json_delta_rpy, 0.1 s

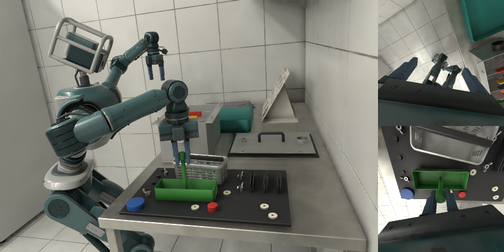R 372 -455 132, 0 0 -100, 99 -12 0, 21. L 327 330 302, 0 0 -100, 49 -87 0, 110. Base. Camera 329 -1257 464, 9 96 -27, 99 -12 -10

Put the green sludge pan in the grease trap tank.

{"right": {"position": {"x": -0.1, "y": 0.3, "z": 17.2}, "grip": 0.00}}
